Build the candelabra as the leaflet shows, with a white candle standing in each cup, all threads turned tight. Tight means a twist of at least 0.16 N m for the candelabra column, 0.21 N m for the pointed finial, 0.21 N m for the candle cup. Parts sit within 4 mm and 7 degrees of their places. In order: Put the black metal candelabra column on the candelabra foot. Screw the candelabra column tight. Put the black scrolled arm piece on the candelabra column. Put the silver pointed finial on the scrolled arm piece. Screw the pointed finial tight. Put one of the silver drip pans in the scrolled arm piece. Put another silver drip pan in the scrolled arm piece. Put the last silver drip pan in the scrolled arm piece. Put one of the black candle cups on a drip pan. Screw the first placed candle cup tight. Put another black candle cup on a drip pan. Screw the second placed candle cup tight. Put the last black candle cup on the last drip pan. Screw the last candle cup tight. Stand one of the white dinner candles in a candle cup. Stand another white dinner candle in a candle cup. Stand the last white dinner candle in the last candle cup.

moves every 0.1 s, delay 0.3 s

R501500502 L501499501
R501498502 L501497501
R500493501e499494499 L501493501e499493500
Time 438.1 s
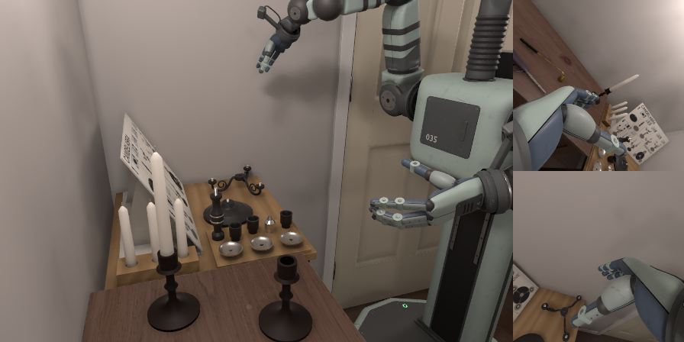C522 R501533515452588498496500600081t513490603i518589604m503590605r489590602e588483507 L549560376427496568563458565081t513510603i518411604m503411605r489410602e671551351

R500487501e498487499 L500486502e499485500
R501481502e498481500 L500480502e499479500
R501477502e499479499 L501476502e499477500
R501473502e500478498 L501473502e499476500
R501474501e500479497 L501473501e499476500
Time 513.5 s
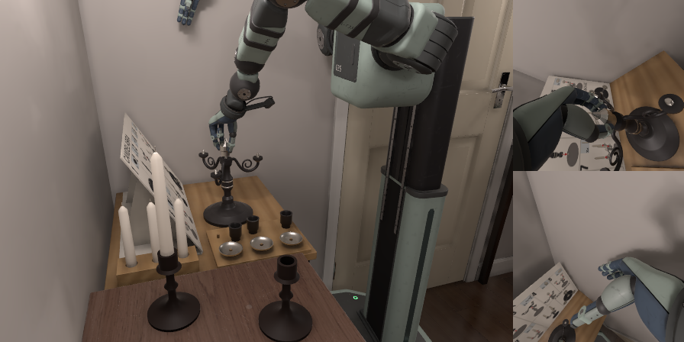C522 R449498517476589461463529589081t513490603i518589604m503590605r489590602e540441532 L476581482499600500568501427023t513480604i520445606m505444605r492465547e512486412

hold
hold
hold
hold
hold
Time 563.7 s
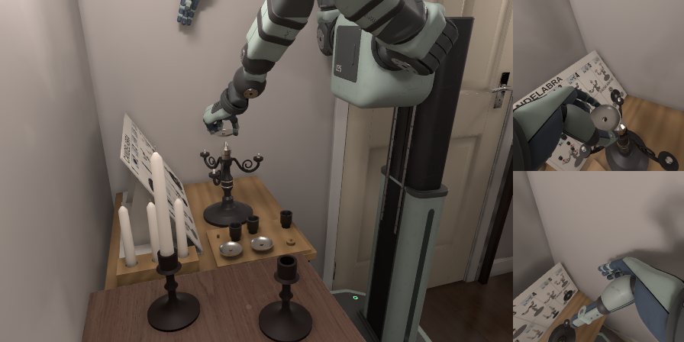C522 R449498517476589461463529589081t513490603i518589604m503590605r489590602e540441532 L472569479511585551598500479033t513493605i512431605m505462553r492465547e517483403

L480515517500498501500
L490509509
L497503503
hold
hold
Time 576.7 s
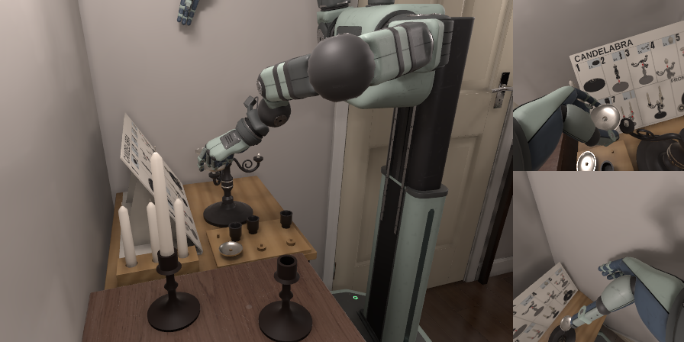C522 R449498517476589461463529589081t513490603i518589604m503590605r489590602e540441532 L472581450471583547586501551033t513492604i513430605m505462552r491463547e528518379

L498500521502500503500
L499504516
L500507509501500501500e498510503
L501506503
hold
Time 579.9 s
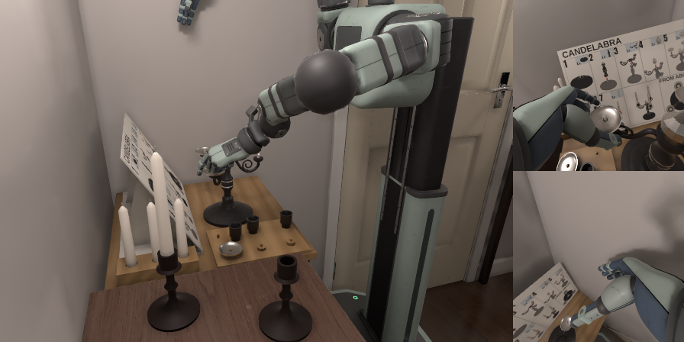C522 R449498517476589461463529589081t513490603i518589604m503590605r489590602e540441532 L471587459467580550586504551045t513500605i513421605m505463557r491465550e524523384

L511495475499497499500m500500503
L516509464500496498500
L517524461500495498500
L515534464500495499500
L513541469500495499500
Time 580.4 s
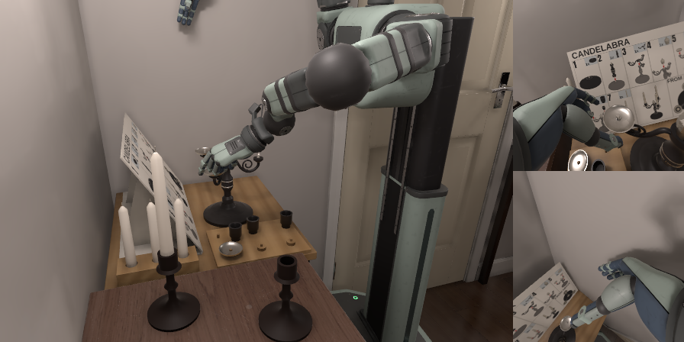C522 R449498517476589461463529589081t513490603i518589604m503590605r489590602e540441532 L475586449466581548584503554046t513501605i513420605m505463562r492466555e532521377

L511543473499494499500
L510544478499494499500e504523503
L509543482500495499500e501523506
L507534487500496500500e499518506
L504523491e499513505
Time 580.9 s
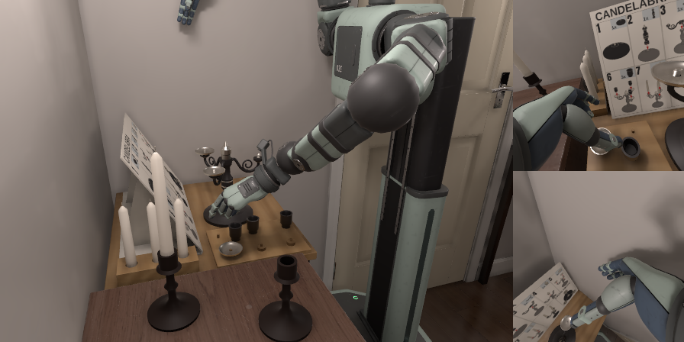C522 R449498516476589461463529589081t513490603i518589604m503590605r489590602e540441532 L481607433465583543578501562046t513501605i513420605m505463563r492466555e541529372

L502512496500499500500e499507503
hold
L501499501
hold
L501499501
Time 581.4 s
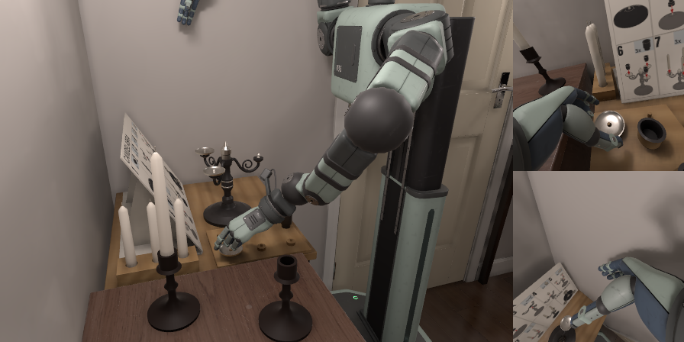C522 R449498516476589461463529589081t513490603i518589604m503590605r489590602e540441532 L483619428463583542576500565046t513501605i513420605m505463563r492466555e541535374

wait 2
L501501501
L500503501
L500504502
L500504502
L500505502
L500505502
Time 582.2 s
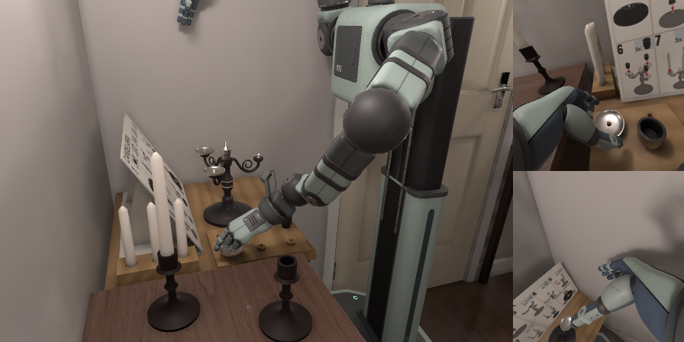C522 R449498516476589461463529589081t513490603i518589604m503590605r489590602e540441532 L483620428463583542576500565046t513501605i513420605m505463563r492466555e540536374

L500505502
L501505501
L501505501t500497500i500503500
L500505501t500495500i500505500
L500503502
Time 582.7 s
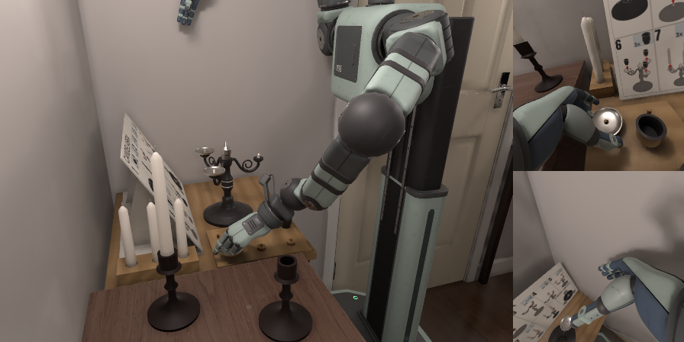C522 R449498516476589461463529589081t513490603i518589604m503590605r489590602e540441532 L482623429463583542576500565046t513501605i513420605m505463563r492466555e539537376

L501501501t500496500i500505500
Lt500496500i500505500
Lt500496500i500505500
Li500505500
Lt500499500i500501500
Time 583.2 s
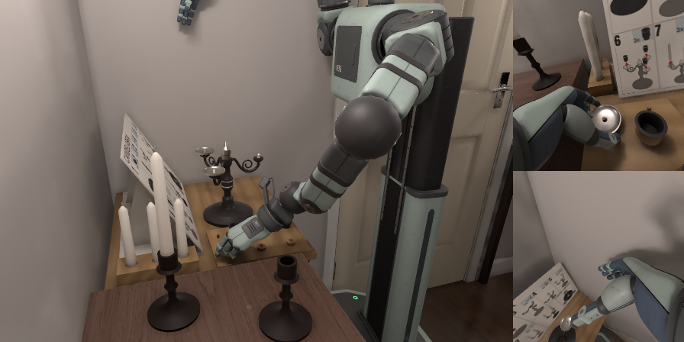C522 R449498517476589461463529589081t513490603i518589604m503590605r489590602e540441532 L482624429463583542576500565037t513495605i513428605m505463563r492466555e539538377

Lt500495500i500505500m500500499r500500499
Lt500490500i501510500m500500497r500500497
Lt500489499i501511499
L501495501t501488499i501512499m500500497
L501487502t501488499m500500497r500500498
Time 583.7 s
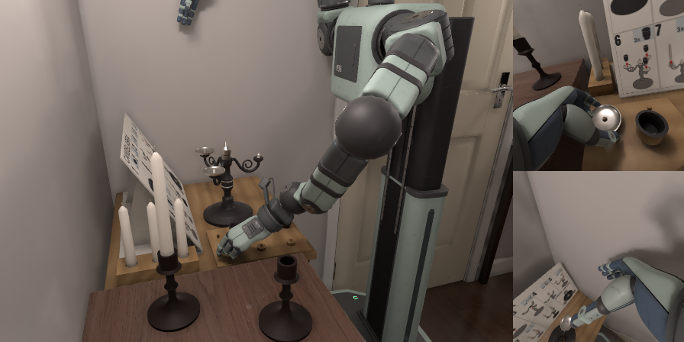C522 R449498516476589461463529589081t513490603i518589604m503590605r489590602e540441532 L482624429463583542576500565034t513493605i513430605m505463561r492466554e539538377

L501476503500502500500r500500498
L501466505500505500500m500500497r500500498
L502458508500508500500r500500498
L504453512500509500500e513474486
L505452517500510500500m500500498r500500498e513475488
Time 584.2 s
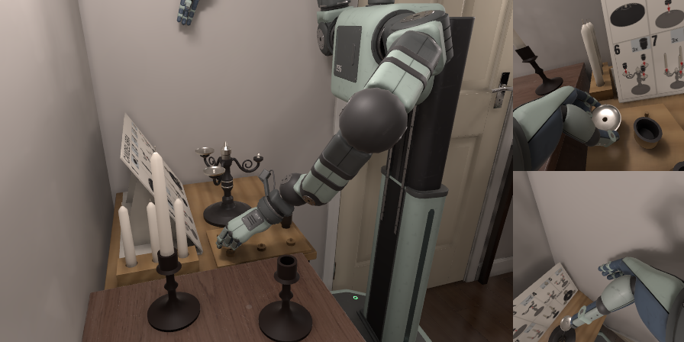C522 R449498516476589461463529589081t513490603i518589604m503590605r489590602e540441532 L482616430465583543578500563033t513493604i513431605m505463557r492466551e540533373

L506454523500510500500
L508459529500510500500
L509463535500510500500m500499498r499499499
L510468540500510500500
L511474543500511500500
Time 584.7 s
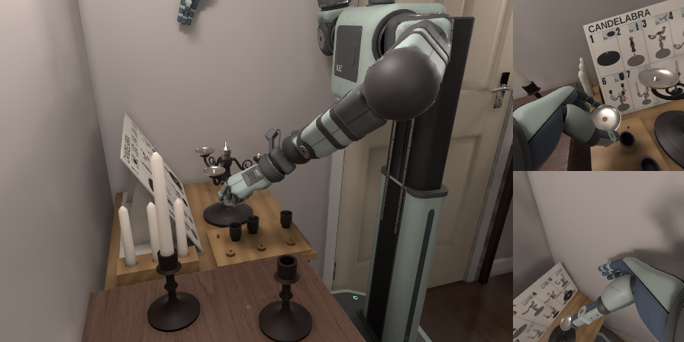C522 R449498516476589461463529589081t513490603i518589604m503590605r489590602e540441532 L485592440473583549588501548033t513493604i513431605m505463554r492466548e544519368

L512480545499510499500
L513485548499510499500r500499499
L512491548500510500500e453481549
L512497546500509500500e463492549
L511502538500507500500
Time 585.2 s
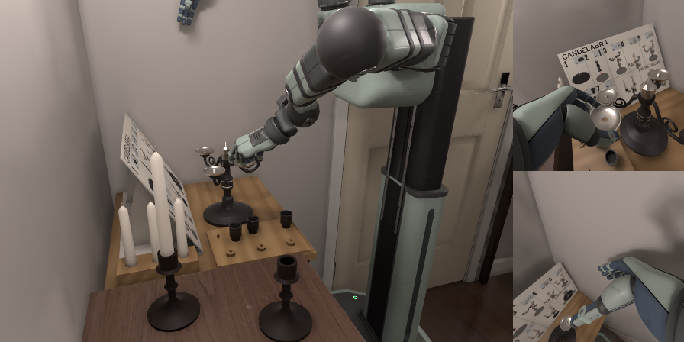C522 R449498516476589461463528589081t513490603i518589604m503590605r489590602e540441532 L492579462482583553595501530034t513493604i513431605m505462552r491465547e524506383

L508505527500505500500
L505507515500503500500
L503503507
L502500501
hold
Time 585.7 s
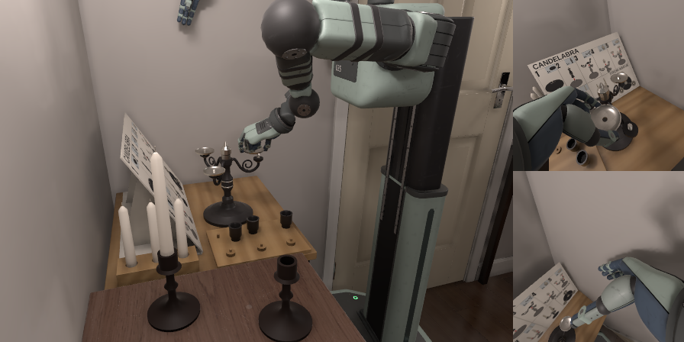C522 R449498517476589461463529589081t513490603i518589604m503590605r489590602e540441532 L496580479489583555598501519034t513493604i513431605m505462552r491464547e512505400

hold
hold
L503499507
L505499514
L506500519
L506501520
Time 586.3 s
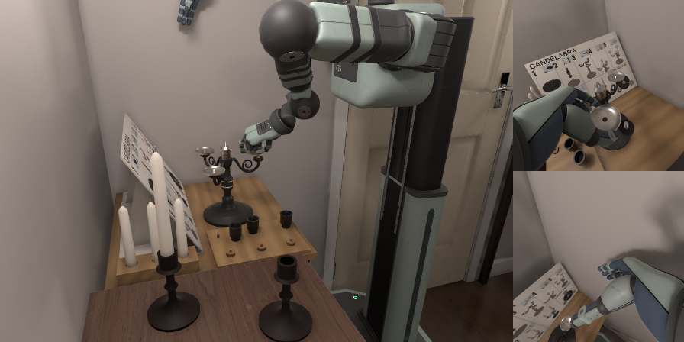C522 R449498517476589461463529589081t513490603i518589604m503590605r489590602e540441532 L496581479489583555598501519034t513493604i513431605m505462552r491464547e510506404

L505504514
L503507507
L502505501500500500500
Le501506494
hold
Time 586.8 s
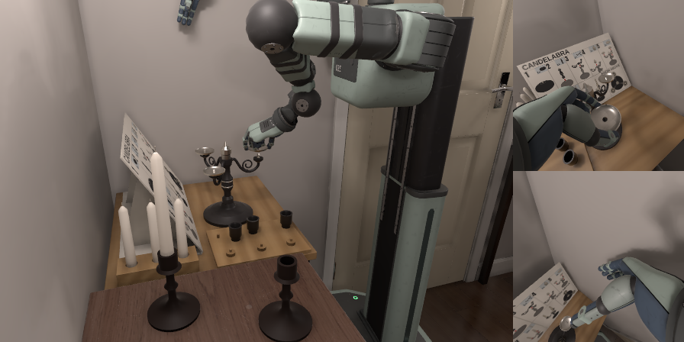C522 R449498517476589461463529589081t513490603i518589604m503590605r489590602e540441532 L499582488489583555598501518034t513493604i513431605m505462552r491464547e505505420

hold
L502499501
hold
hold
hold
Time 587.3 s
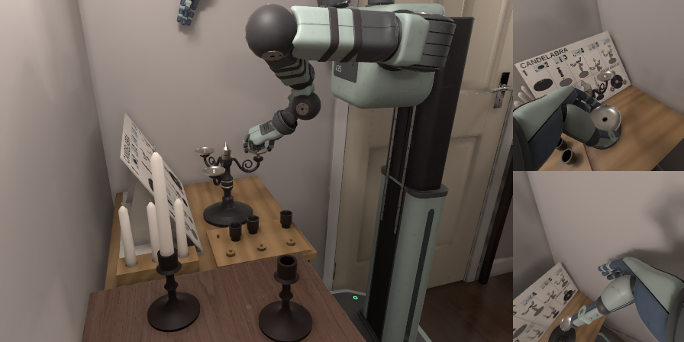C522 R449498517476589461463529589081t513490603i518589604m503590605r489590602e540441532 L499583488489583555598501518034t513493604i513431605m505462552r491464547e505507418

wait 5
L503499501
L503500501
L503502501
L502504501
L502504500
